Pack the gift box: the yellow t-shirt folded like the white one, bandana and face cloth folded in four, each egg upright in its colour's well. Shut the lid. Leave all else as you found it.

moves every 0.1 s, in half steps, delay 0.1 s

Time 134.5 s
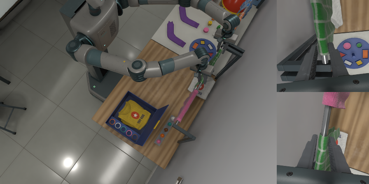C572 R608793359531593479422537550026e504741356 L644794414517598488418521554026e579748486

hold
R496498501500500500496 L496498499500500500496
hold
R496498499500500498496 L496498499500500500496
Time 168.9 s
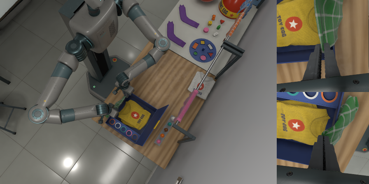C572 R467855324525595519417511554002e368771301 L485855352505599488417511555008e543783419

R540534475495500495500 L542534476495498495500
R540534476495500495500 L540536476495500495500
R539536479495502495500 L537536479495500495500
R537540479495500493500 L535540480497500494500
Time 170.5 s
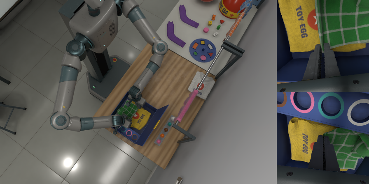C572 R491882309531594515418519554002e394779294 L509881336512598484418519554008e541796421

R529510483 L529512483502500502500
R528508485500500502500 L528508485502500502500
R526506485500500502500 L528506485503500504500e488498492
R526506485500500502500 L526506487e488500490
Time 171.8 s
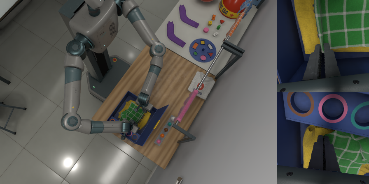C572 R502885302527595517417514554002e409781293 L520885329508599486417514554008e537798418

hold
R500498502 L505498505
R502498502
hold
hold
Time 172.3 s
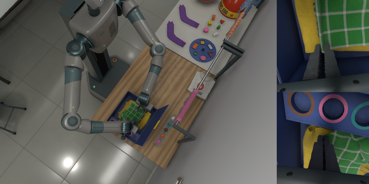C572 R503885302527595517417514554002e409781293 L521886329508599486417514554008e538798419

hold
hold
hold
R499498504500500500510
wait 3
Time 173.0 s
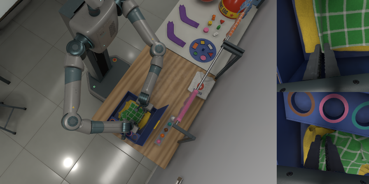C572 R503886302527595517417514554012e409781293 L521885329508599486417514554008e538798419

R500496502500500500512
hold
R500496502500500500512
hold
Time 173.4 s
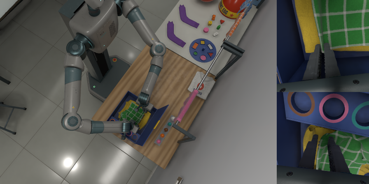C572 R503885302527595517417514554024e409781293 L521885329508599486417514554008e538798419

hold
R498496500
R495494495
R492490489
R492488487
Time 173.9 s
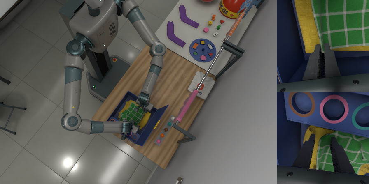C572 R503885301527595517417514554036e409781293 L521885329508599486417514554008e538798419

R494490489
hold
hold
hold
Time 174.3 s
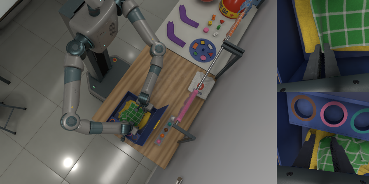C572 R502884299527595517417514554036e408781293 L521885329508599486417514554008e538798419

R498496502
R496488501500504500500 L499496504500498500500
R491478497500508500500 L497494505
R489468496500508500500 L495490505
R487464496 L493486505500498500500
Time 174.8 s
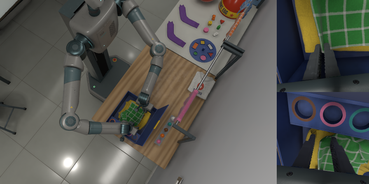C572 R501882298528595517419514556036e406780293 L520885329508599486417514554008e538798419

R485458497502502500500 L491482508
R483456495 L491478508
R481452497504500499500 L489474508
R482450499 L488472510500500502500
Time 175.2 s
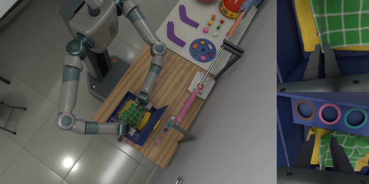C572 R498876297528594517420514558036e402777293 L519883330508599486416514553008e539796419

R482446499504500499500 L488468510502500502500
R480442500506498499503e476480502 L486462513
R478440502510498498500e474480501 L482454513505500503500
R476436502512498498500e472480503 L480446516507500503500
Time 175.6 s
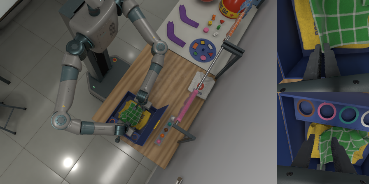C572 R495867297529594520419512558039e397775294 L517877331508599487416513553008e540794419

R477438506512498498500 L480444516507500503500
R477436508514498498503 L482438515507500503500
R478442512516496497500 L480436516509500504500
R478442514518496497500 L481432518511500504500e494458487
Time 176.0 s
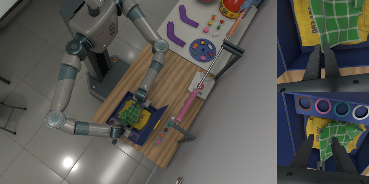C572 R491856297530591527419509558042e391771294 L514868334506599491416510554008e541789419

R478444516522496496500 L481424518511500504500
R477446518524494496503 L481418520511500504500
R477450518526494495500 L483416519513500504500
R479454518525494493500 L485416521513500504500
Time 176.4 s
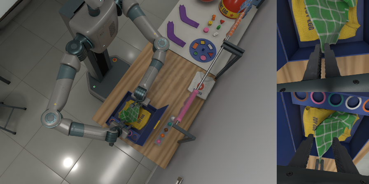C572 R487847299531587539417504556045e386771295 L511855336503600497416504554008e541781417

R480456516525496491500 L490416522513500502500
R482460515524498488504 L492414526512500498500
R487462521524498486500 L499412531511500496500
R495466527524500486500 L505410540511500494500e500438500
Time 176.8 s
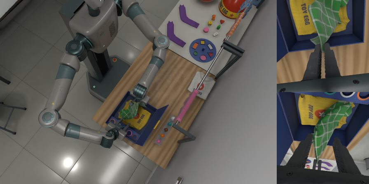C572 R485841301534579551416501555049e383771296 L509843339503600504416500554008e540773416

R500470535524500486500 L513408550513500492500
R507470541524500486503 L521406559513500492500
R514474544523500484500 L526412564515500491500e511424518
R516476546525500483500 L530420566517500491500e507416519
